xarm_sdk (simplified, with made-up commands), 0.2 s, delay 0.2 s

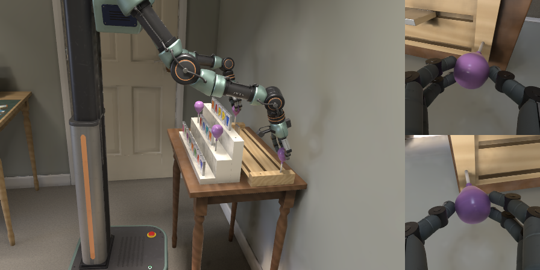R 655 -244 136, 36 16 -92, -12 98 13, 41, tips 0 -30 145, 12 28 146, -12 27 146. L 590 323 136, 27 -21 -94, -12 96 -24, 38, tips 0 28 146, 12 -27 147, -12 -27 147. Base. Camera 195 -1319 630, 12 92 -37, 99 -11 6
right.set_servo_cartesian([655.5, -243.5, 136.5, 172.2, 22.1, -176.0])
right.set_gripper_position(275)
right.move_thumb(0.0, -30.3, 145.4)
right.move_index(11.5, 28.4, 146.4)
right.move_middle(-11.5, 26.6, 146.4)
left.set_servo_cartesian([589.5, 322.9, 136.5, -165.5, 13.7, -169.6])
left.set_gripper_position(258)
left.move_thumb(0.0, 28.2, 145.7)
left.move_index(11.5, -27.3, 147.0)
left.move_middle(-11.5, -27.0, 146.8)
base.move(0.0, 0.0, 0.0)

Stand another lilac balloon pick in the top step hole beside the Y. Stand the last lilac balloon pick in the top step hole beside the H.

right.set_servo_cartesian([655.2, -243.4, 179.6, 172.2, 22.1, -176.0])
right.set_gripper_position(156)
right.move_thumb(0.0, -9.2, 139.1)
right.move_index(11.5, 12.6, 142.3)
right.move_middle(-11.5, 12.0, 142.3)
left.set_servo_cartesian([589.4, 323.0, 174.3, -165.5, 13.7, -169.6])
left.set_gripper_position(144)
left.move_thumb(0.0, 7.8, 138.9)
left.move_index(11.5, -9.8, 141.6)
left.move_middle(-11.5, -10.5, 141.5)
base.move(0.0, 0.1, 0.0)
